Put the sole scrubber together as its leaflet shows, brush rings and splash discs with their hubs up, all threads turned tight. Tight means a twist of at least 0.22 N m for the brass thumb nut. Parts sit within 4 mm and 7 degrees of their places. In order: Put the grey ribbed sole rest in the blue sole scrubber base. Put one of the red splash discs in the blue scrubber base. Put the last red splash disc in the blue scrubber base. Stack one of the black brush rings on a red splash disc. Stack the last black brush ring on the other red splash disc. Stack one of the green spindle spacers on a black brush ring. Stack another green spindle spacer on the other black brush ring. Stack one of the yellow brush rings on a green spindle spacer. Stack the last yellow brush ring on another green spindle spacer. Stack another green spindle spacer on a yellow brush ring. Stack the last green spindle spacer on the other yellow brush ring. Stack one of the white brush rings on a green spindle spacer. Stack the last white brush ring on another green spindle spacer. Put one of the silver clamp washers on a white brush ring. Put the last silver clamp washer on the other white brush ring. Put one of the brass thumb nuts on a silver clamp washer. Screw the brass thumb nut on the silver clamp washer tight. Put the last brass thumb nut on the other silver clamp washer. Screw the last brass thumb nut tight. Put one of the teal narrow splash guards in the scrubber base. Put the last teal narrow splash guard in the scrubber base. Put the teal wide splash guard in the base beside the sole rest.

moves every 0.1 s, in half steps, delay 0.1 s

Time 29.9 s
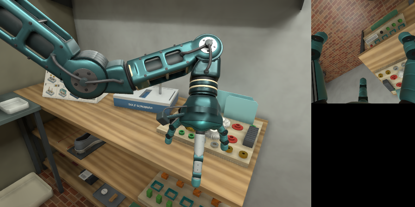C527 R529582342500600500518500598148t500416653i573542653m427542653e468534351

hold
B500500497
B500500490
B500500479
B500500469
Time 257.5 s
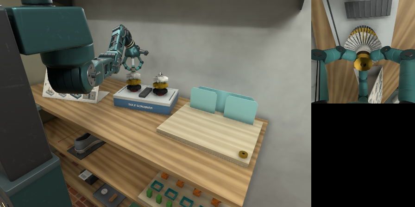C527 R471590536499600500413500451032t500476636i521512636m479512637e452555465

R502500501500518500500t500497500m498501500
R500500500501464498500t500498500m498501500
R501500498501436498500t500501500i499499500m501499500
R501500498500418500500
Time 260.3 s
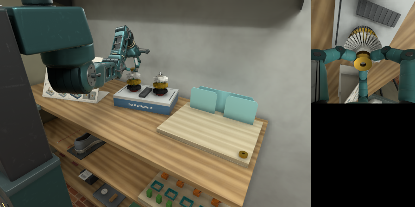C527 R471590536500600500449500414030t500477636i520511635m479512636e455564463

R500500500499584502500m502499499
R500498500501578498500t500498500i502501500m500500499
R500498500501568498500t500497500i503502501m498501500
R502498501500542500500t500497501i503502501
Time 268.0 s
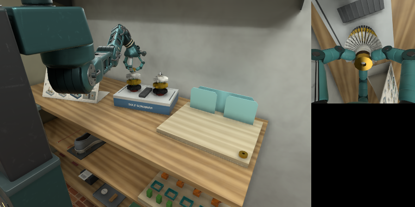C527 R471590536500600500413500450036t500474636i523513636m477513636e452557465

R503500499500410500500t500503499i498499499m503498499
R501500498500422500500t500501501i500500501m500500501
R500500500502502501500i499500500m501500500
R500500500502572501500t500501500i499499500
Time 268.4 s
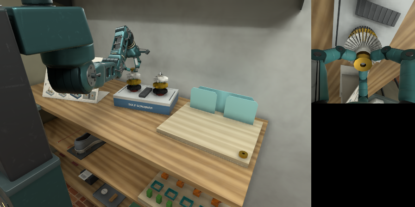C527 R471590535500600500449500414033t500476636i521512636m478512636e455564463

R500498500500584500500t500501499i499500499
R500498500500572500500t500500499i501500500m500500499
R500500500500562500500t500498500i502501500m499501500
R502500501499518497500i502501500m498501500
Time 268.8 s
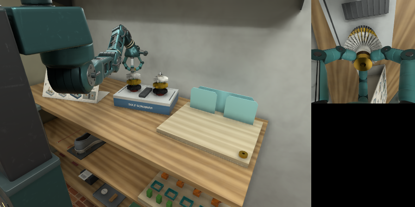C527 R471590536499600500410499456032t500476636i521512636m479512636e451552465

R500498500501462498500t500498500
R498500499500434500500t500501500i500500501m501500500
R501500498500418500500i499500500
R502500501500404500500t500505498i494497498m506496497
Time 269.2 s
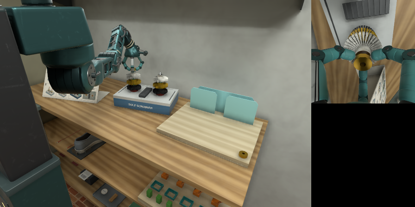C527 R470590536500600500426500433035t500475636i523513636m477513636e454562464

R502500501500458500500t500503500i498499500m502499500
R503500499500546500500t500502499i498499499m502499499
R500500500500584500500t500499500
R500500500500578500500t500498500i501501500m499500500
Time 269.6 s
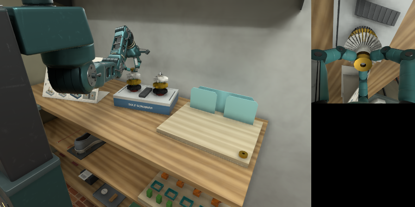C527 R471590535500600500430500429031t500477636i520512636m479512636e453560464

R500498500500568500500t500497500i503502501m498501500
R502498501500542500500t500497501m497502501
R500498500501490498500i503502501
R498500499501448498500t500499500i501501500m499501500
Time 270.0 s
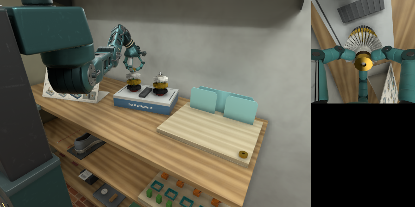C527 R471590536499600500408499460036t500474636i523513636m477513636e451553465

R500502500500426500500t500504500i497498500m504498500
R503500499499408502500t500504498i496498498m504498498
R503500499500422500500t500501500i499500500m501500500
R502500501502502501500i500500501m501500500
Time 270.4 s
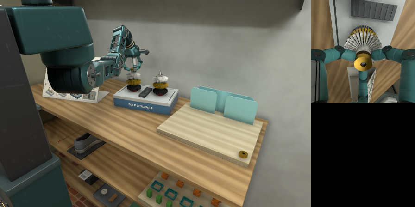C527 R471590536500600500446500416032t500476636i521512636m479512636e456564463

R500500500500572500500t500501500i499500500m501499500
R498500499500582500500t500501500i499500500m501499500
R500498500500572500500t500500499i500500499
R502500501500562500500t500498500i502501500m499501500
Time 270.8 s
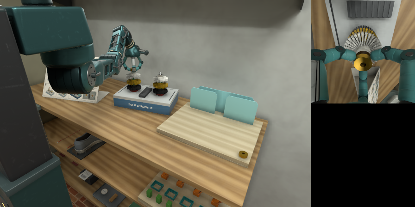C527 R471590536499600500416500445032t500476636i521512636m479512637e452555465

R502498501501518498500
R498498499501464498500
R498502499500436500500t500501501i499500501m501499500
R500502500500418500500t500501500i499499500m501499499
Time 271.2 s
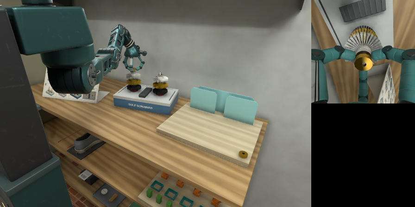C527 R471590536500600500417500445035t500474636i523513636m478513637e452559464

R503500499500404500500t500505498i495497497m506497497
R503500499500458500500t500503500i497498500m502499500
R503500499500544500500t500502499i497498499m502499499
R500498500499584502500t500500499i499500500
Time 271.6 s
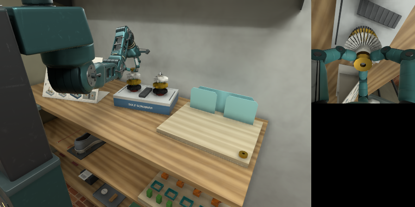C527 R471590536500600500444500417030t500477636i520512636m479512636e454563464

R500500500500578500500t500498500i501501500m500500499
R500500500501568498500t500497500i503502500m498501500
R502498501501544498500t500497501i504502501m497502501
R502498501500490500500
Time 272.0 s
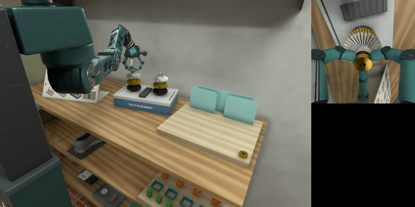C527 R471590536500600500408500460034t500474636i522512636m478513636e451551466

R500500500500446500500
R501502498500426500500t500504500i496498500m503498500
R500500500500408500500t500504499i496498498m503498498
R500500500500424500500t500502500i499500500m501500500
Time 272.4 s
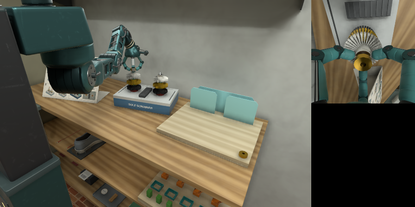C527 R471590536500600500432500426034t500475636i522513637m478513637e455563463

R502500501500502500500i499499500m501500500
R501500498499570502500t500500499i498499499m502499499
R498498499500584500500t500499499i499499499m502499499
R499498502501572498500t500498500i502501500m499500500
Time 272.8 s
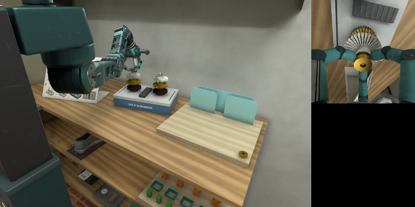C527 R471590535499600500425499434032t500476636i520512636m479512636e453558465

R500498500501562498500t500497501i504502501m498501501
R503500499500518500500m497502501
R500500500500464500500m498501500
R500502500500434500500t500502500i499500500m501499500
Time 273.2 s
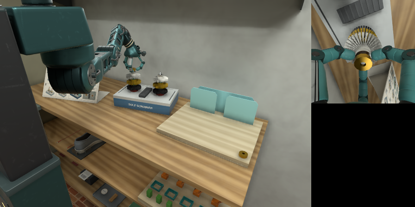C527 R471590536500600500410500456037t500473636i523513636m477513637e452555465

R500500500500418500500
R502500501500404500500t500506498i494496497m506496497
R503500499502458501500t500503500i498499500m502499500
R503500499502546501500t500501499i497499499m503498499
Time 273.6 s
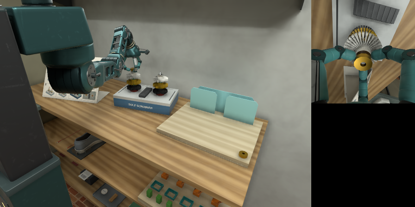C527 R471590536500600500451500413031t500477636i521512635m479512636e456564463

R500500500500584500500m502499499
R500498500500578500500t500498500i501501500m500500499
R500498500500568500500t500497501i503502501m498501500
R502498501500544500500t500497501m497502501
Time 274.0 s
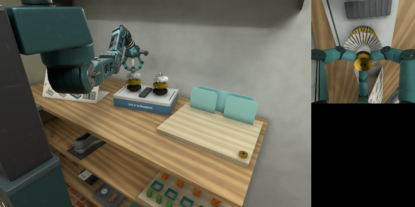C527 R471590536499600500413500451032t500476636i521512636m479512636e452553465

R501500498500490500500
R498500499500446500500
R500502500500424500500t500504500i497498500m504498500
R502500501500408500500t500504498i497498498m504498498
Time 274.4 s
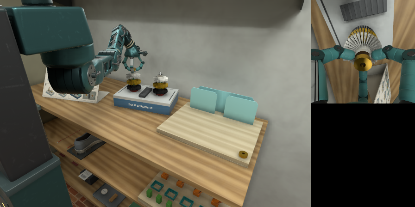C527 R471590536499600500421500439037t500473637i523513636m476514637e453560464

R502500501500424500500t500502500i499500500m501499500
R503500499500502500500i499500500m501499500
R501500498500572500500t500501500i498499500m502499499
R498500499500584500500t500499500i499500500m502499499
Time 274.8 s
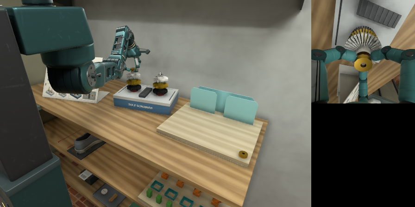C527 R471590535499600500437499422033t500476636i521512636m478513637e454561464

R500498500501572498500t500498500i502501500m499501500
R500498500501562498500t500497500i503502500m498501500
R502498501500518500500m497502500
R500500500500464500500m498501500
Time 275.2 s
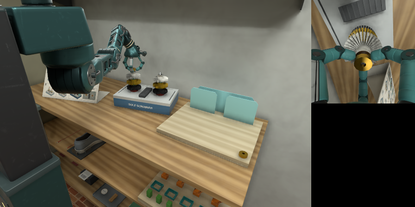C527 R471590536500600500407500462035t500474636i522513636m478513636e451552465

R500502500500434500500t500502500i499500500m501499500
R500500500500416500500t500502500m501499500
R503500499500402500500t500505498i494497497m506496497
R503500499500426500500t500503500i498499500m502499500
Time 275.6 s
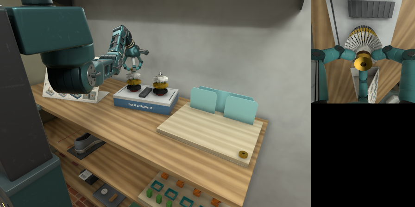C527 R471590536500600500440500420035t500475636i522513636m477513636e455564463

R502500501502468501500t500502499i497498499m503498498
R500500500t500505497i493496496m509495495
Rt500507495i489494493m513493492
Rt500505497i493496496m509495495
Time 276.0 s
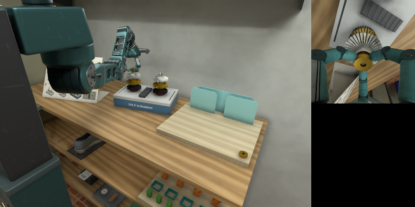C527 R471590536500600500461500408029t500478635i519511635m480512635e457566463

Rt500503498i495497497m507496496
R501500498500502500500t500502499i496498498m506497497
R501500498500534500500
R500500500498578499500t500502499i497498499m505497498
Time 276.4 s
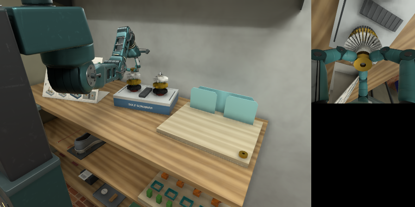C527 R471590536500600500451500413028t500478635i519511634m480512635e456565463

R500500500498590499500t500501499i499499499m502499499
R500500500500576500500t500499500i499500500m501500500
R500500500500568500500i501500500m499500500
R500500500501544498500t500498500i501501500m499501500
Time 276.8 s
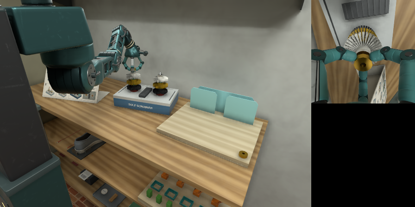C527 R471590536499600500410499456031t500477635i520511635m479512636e452553465

R500500500501490498500t500498500i502501500m498501500
R500500500500446500500
R502502501500426500500t500502502i499499502m499500501
R502500501500408500500t500504500i497498499m504498498
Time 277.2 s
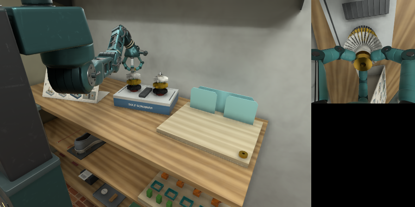C527 R471590536500600500426500433034t500475635i521512635m477513636e453560464

R500500500500422500500t500500501i501501501m500500501
R500500500502502501500t500499500i499500500m501499500
R501500498499572502500t500501500i499499500m501500500
R498500499500584500500t500501500i499499500m501500499
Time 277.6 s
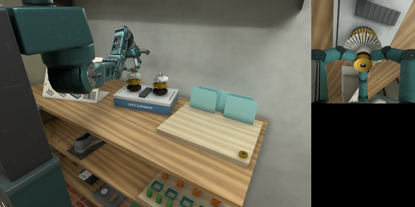C527 R471590535499600500430499429032t500476636i521512636m478513636e454561464

R499498502501572498500t500501500i501500500m500500499
R500498500500562500500t500499500i502501500m498501500
R501498498500518500500t500498500i502501500
R500500500501464498500m498501500
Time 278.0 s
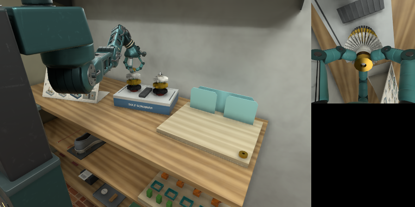C527 R471590536499600500408500460034t500476636i522513636m477513636e451552465

R500502500500434500500t500501500i499500500m500500501
R500500500500416500500t500503500i497498500m504498500
R502500501500404500500
R503500499500460500500t500500499i499500500m501500500
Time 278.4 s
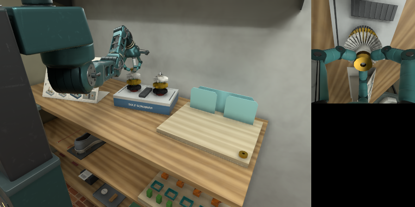C527 R471590536500600500448500415031t500477637i521512636m479512636e455564463

R501500498500546500500t500502498i497498498m503499498
R498500499500582500500t500501499i499499499m502499499
R499498502500578500500t500500501i501500500m501500500
R500498500500568500500t500499501i502501501m498501501
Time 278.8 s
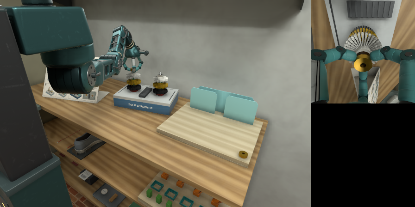C527 R471590536499600500416499445031t500477636i521512636m479512636e452557465

R501498498501544498500t500498500i502501500
R500500500501490498500t500498500i502501500m498501500
R500500500500446500500t500498500m498501500
R502502501500426500500t500503500i497498500m503498500
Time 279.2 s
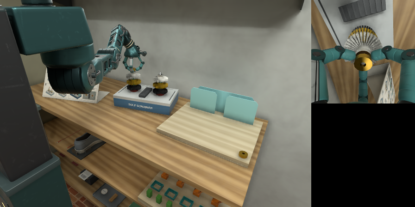C527 R471590536500600500417500445035t500474637i523513636m477513636e452557465

R503500499500410500500t500503499i497498499m503498499
R501500498500424500500t500501500i499500500m501500500
R500500500500500500500i499500500m501499500
R500500500499570502500t500501500
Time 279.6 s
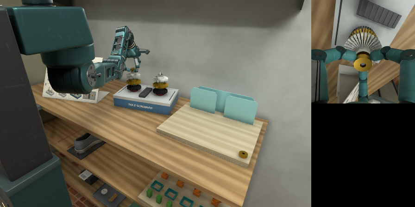C527 R471590535500600500444500417032t500476636i521512636m478513637e455564463

R500498500502584501500t500501500m501499500
R500498500501572498500t500500499i501500500m499500500
R500500500500562500500t500498500i501501500m498501500
R500500500500518500500t500498500i502501500
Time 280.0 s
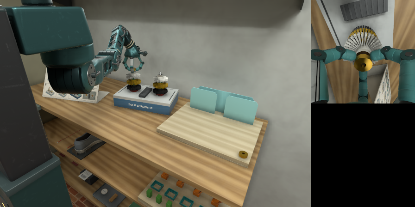C527 R471590536499600500408499461033t500476636i521512636m478513637e451552465

R500498500501464498500t500498500
R500500500500434500500t500501500i499499500m501499500
R500500500500416500500m502499499
R503500499500404500500t500505498i494497497m506497497
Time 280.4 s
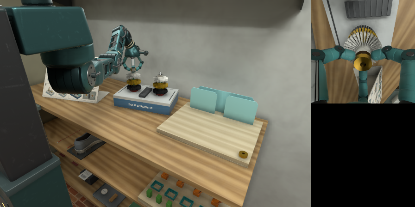C527 R471590536500600500432500426033t500475636i521512636m478513637e454562464

R503500499500460500500t500508496i490494494m511494494
R502500501500546500500t500509495i488493493m512493493
R500500500500584500500t500506497i492495495m510494494
R499498502500578500500t500501499i499499499m504498498
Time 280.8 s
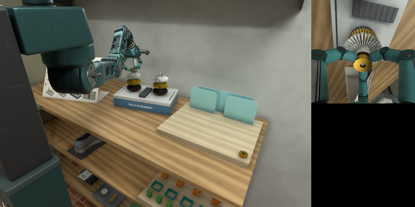C527 R471590535500600500425500434027t500478635i518510635m480512635e453560464

R499498502500568500500t500496501i504502501m498501500
R500498500501544498500t500495501i505503502m497502501
R500500500501492498500t500495502i505503502m496502501
R500500500500448500500t500497501
